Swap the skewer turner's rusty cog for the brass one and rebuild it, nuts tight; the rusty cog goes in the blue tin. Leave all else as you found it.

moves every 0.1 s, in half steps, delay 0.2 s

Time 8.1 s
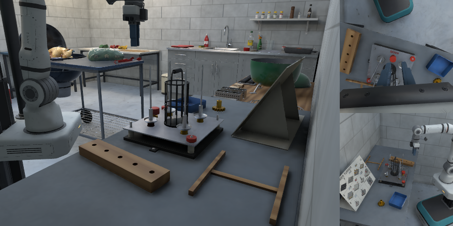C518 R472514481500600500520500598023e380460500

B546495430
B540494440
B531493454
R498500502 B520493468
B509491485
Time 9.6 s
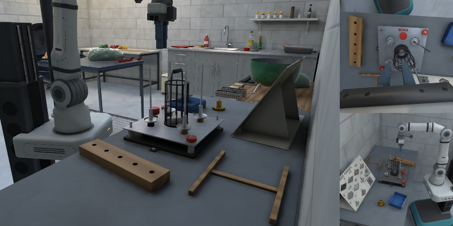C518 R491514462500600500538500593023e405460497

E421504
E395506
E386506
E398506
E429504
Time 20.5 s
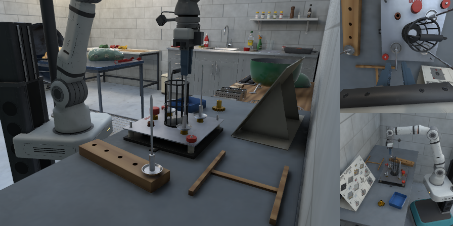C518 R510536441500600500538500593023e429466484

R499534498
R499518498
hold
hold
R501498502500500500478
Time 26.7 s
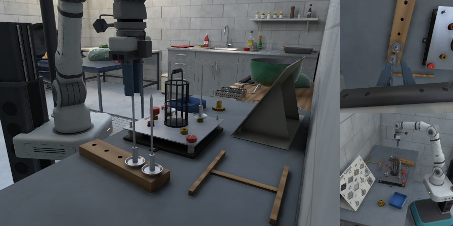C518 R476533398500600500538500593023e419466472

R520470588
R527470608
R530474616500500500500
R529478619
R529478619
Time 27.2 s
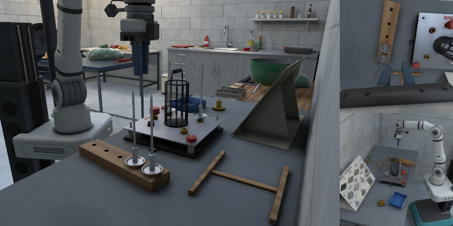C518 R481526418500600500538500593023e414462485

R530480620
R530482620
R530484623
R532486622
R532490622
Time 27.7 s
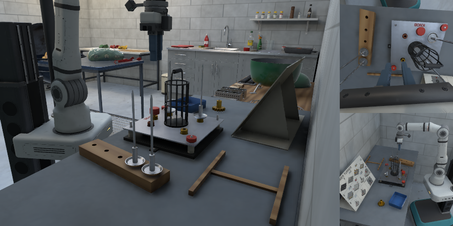C518 R490521452500600499538501593023e407460495

R531494617
R527500608
R524508593
R516516562
R511520534
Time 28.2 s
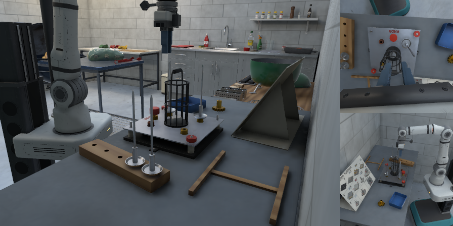C518 R497520481500600499538501593023e406460499

R505516514
R502508506
hold
hold
hold
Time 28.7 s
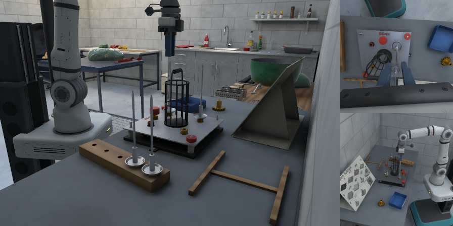C518 R498523485500600500538500593023e406460499

R500502500
R500516500
R500532500
R500548500
R500558500
R500562500
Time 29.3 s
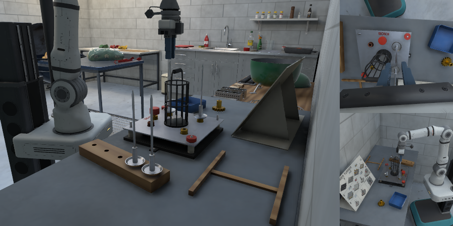C518 R499529485500600500538500593023e407460499

R501562502
R501550502
R500536500
R500518500
hold
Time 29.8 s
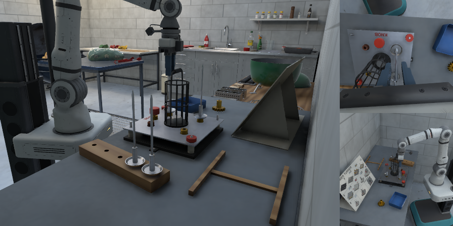C518 R499543486500600500538500593023e409460499

hold
R500498500500500500478
hold
hold
hold
hold
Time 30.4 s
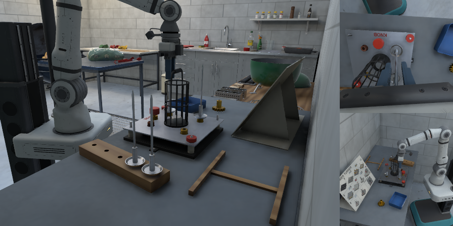C518 R499544486500600500538500593009e410460499

hold
hold
hold
R500488500
R500474500
R499458498
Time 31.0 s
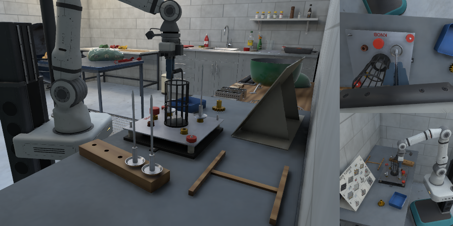C518 R499543486500600500538500593006e409460499

R499446498
R497432500
R494428502
R482446503
R470470499
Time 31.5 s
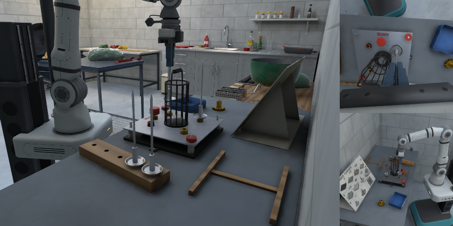C518 R498528486500600500538500593006e406460499

R450490481
R436498461
R436498433
R443498411
R455500394
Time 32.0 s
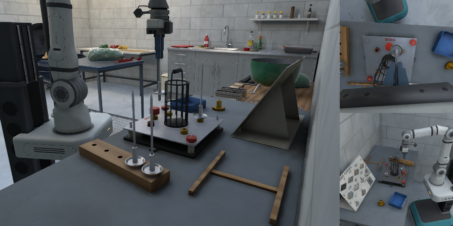C518 R484524476500600500538499593006e395459501

R462500390
R470500387
R471500386
R473502385
R471502386
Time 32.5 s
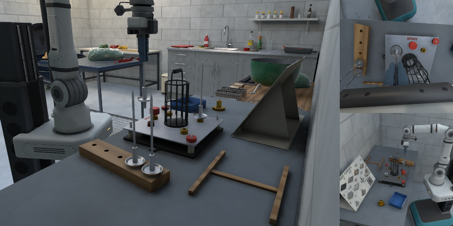C518 R475525450500600501538499593006e397459500

R471506386
R472512387
R474522389
R474536393
R477554408
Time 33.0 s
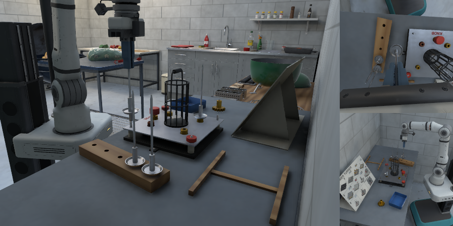C518 R467528419500600501538499593006e406460490

R485566430
R493560459
R497544482
R499524496
R499512498
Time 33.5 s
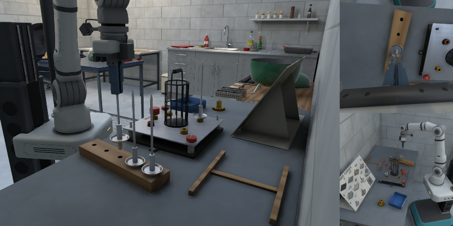C518 R464542406500600500538500593006e411462481

hold
R500500500
hold
hold
R500510500
R500522500
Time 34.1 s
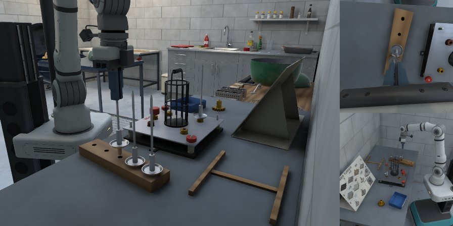C518 R464543406500600500538500593006e411462480

R500534500
R500536500
R500530500
R500520500
R498510501
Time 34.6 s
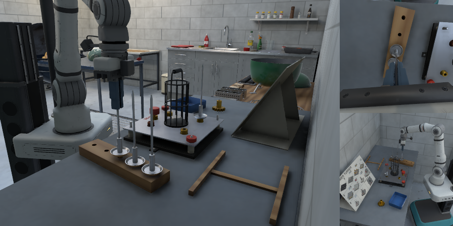C518 R464551406500600500538500593006e412463479

hold
hold
hold
R500500500500500500500
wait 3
R500500500500500500517
hold
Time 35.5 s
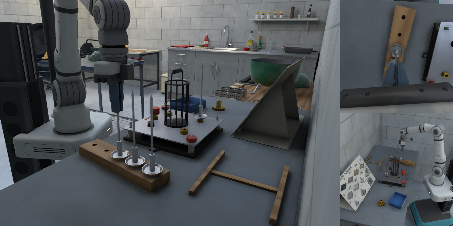C518 R464551406500600500538500593006e412463479

hold
hold
hold
hold
hold
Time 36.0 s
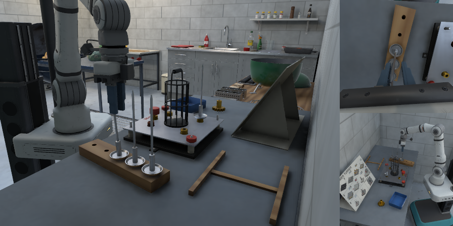C518 R464551406500600500538500593023e412463479

hold
R500488500
R500474500
R500456500
R500442500
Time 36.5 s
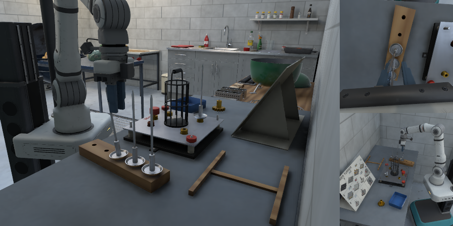C518 R464549406500600500538500593023e412463479

R500434500
R502434503
R515436514
R532440531
R556446559
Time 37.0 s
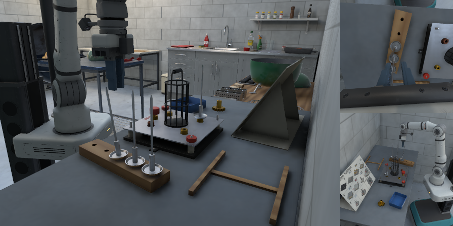C518 R466531408500600500538500593023e410462482

R577456578
R590466591
R595476594
R596480596
R595484597
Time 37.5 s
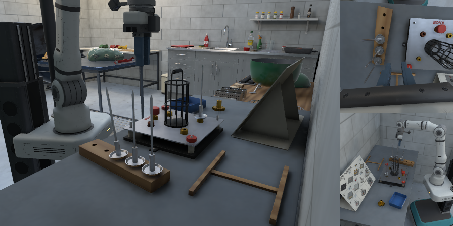C518 R485522427500600499538501593023e413462487

R595488597
R596490596
R599494597
R596498596
R589506589
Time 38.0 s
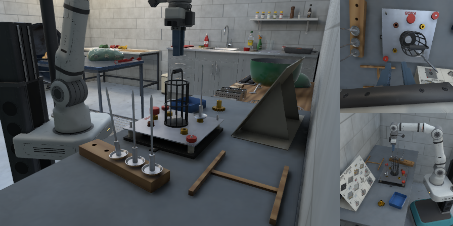C518 R509518452500600499538501593023e424464489

R576514577
R553522551
R529522528
R512516511
R506508505
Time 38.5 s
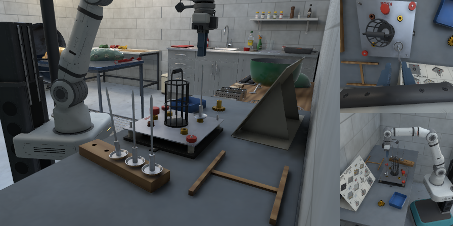C518 R526522469500600499538501593023e436468491

R502504503
hold
hold
hold
R499514498
R499532498
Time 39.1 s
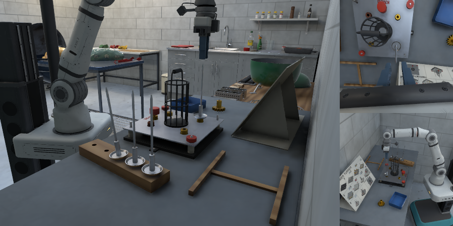C518 R527523469500600500538500593023e436468491

R500548500
R500558500
R500564500
R500562500
R500550500
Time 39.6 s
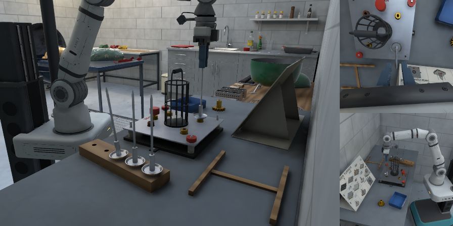C518 R527536469500600500538500593023e436468491

R500536500
R500518500
hold
hold
R500500500500500500478
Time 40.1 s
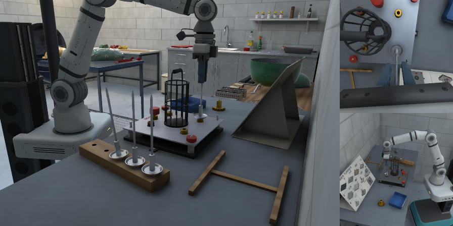C518 R527544469500600500538500593023e438468491

R500500500
hold
hold
hold
hold
hold
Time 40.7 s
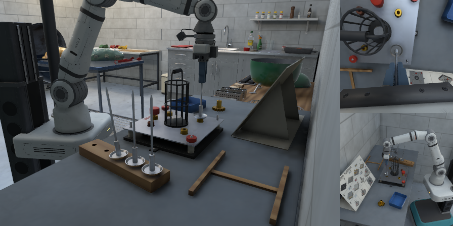C518 R527544469500600500538500593006e438468491

hold
R500486500
R500472500
R498456501
R499448498
R504446492
R509452481
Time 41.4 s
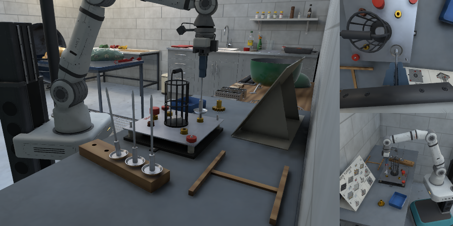C518 R527535469500600500538500593006e437468491

R510472461
R504492439
R484504418
R460506408
R436504413500500500500
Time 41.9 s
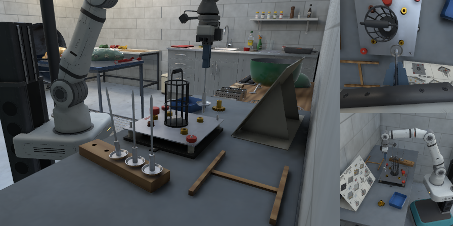C518 R526530455500600500538500593006e439470487

R422504420
R411504435
R403506446
R399506456
R396506463
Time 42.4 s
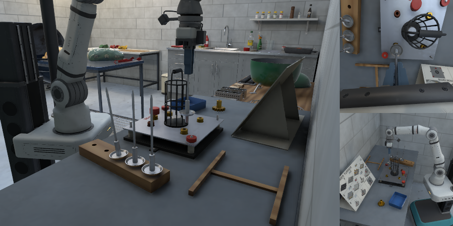C518 R504532437500600500538500593006e426465484

R394504467
R394504467
R394504467
R395506466
R395504466
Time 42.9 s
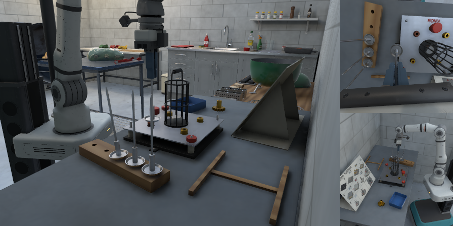C518 R480534429500600500538500593006e410461489

R399504463
R412504461
R431506460
R457516467
R476528476
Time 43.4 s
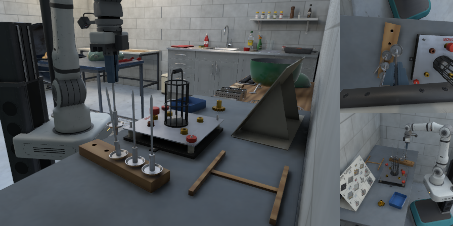C518 R456535419500600500538500593006e402460494

R491532487
R498530494
R500522500
R500512500
R500502500
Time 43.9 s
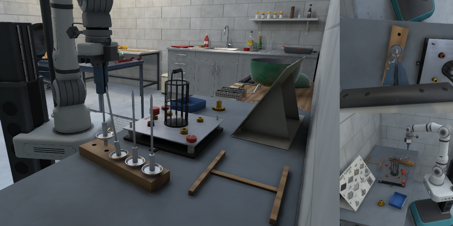C518 R452542416500600500538500593006e403460491

hold
hold
R502510499
R502522499
R502532499
R500536500
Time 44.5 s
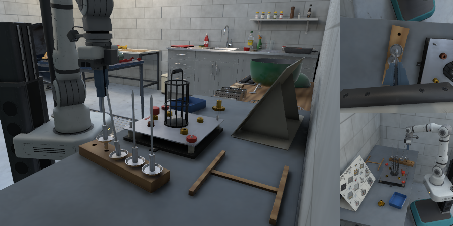C518 R453546416500600500538500593006e403460490

R500530500
R500522500
R500510500
hold
hold
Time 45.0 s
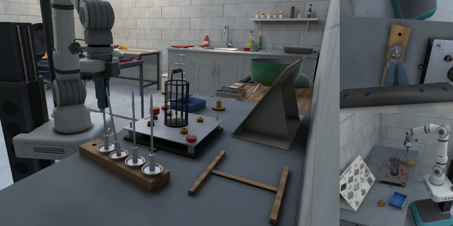C518 R453551416500600500538500593006e404460489

R500500500
hold
hold
hold
R500500500500500500517
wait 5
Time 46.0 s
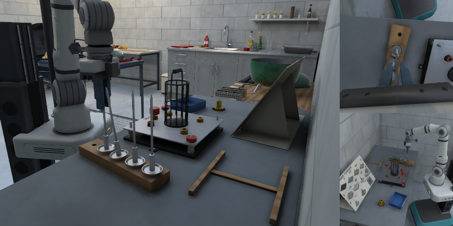C518 R453551416500600500538500593023e404460489

hold
hold
R500488500
R500474500
R498456501
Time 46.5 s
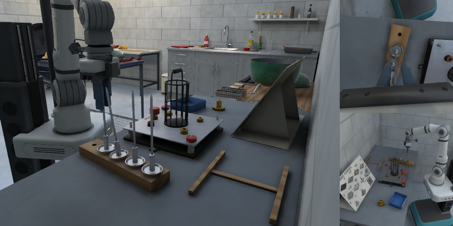C518 R453551416500600500538500593023e404460489

R500444500
R500434500
R502430503500496500512
R515426514500478500500
R529424528500458500500
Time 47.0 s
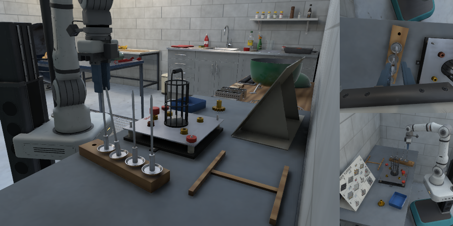C518 R453534416500600500536500593023e402460492

R554438550500444500500
R574456568500436500500
R587474579500434500500
R590484583500434500500
R591494585503434500500
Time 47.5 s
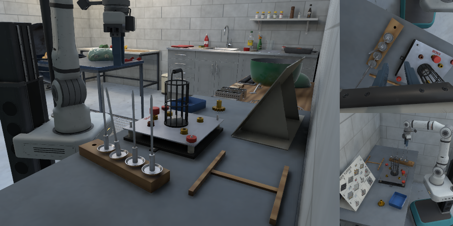C518 R468522429500600499489501599035e402460495

R594498586503434500500
R594504586502434499500
R595508587500434497500
R589514582502438499500
R579520571502444499500
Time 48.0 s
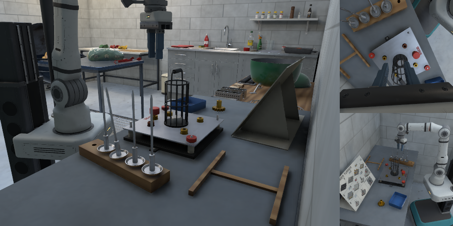C518 R494522454500600499431500572035e409460494

R556526549502458499500
R531526527502474499500
R514518512502486499500
R506510505
R501502502500498500500
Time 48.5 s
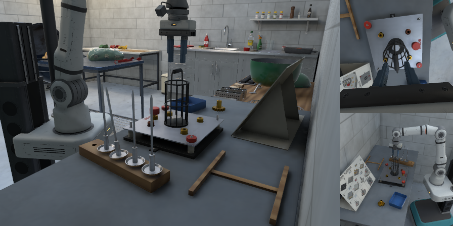C518 R504527463500600500414500551035e417462493

R500500500
R500500500
hold
hold
R500512500
R500526500
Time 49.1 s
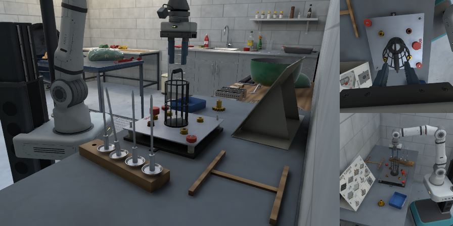C518 R505527463499600500413499550035e417462493

R500542500
R499548498
R499542498
R502530499
R500516500
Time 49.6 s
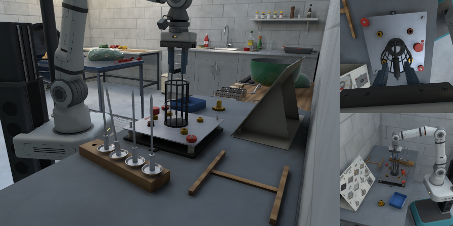C518 R505537463499600500413499550035e418462493

hold
hold
R500498500500500500466
hold
hold
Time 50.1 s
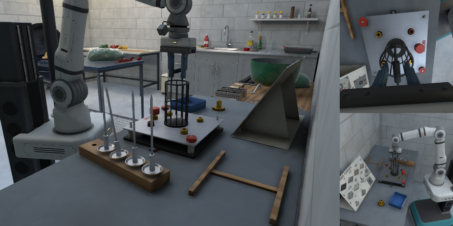C518 R505539463500600500413500550033e418462493

hold
hold
hold
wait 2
R500488500
R500472500
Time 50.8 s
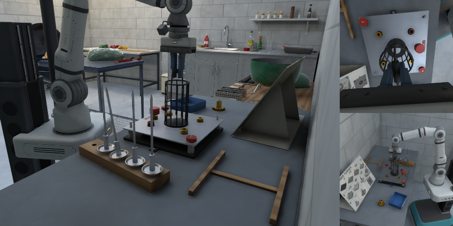C518 R505539463500600500413500550014e418462493

R500456500
R501448502
R514452510
R529462521
R555474537
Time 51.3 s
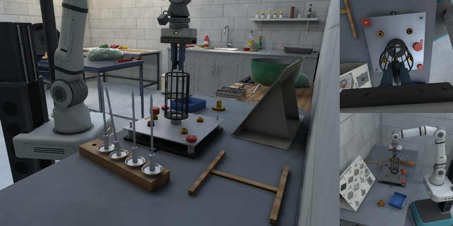C518 R506528464499600500413499550014e418462493

R574484550
R587492559
R588496560
R588498560
R588504563
